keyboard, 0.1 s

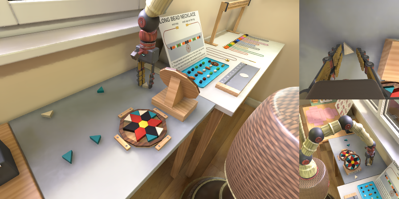R 4 414 625, 0 100 0, 82 0 -57, 41. Camera 1202, 3 64 77, 100 -5 0

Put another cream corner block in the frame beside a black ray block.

> x15
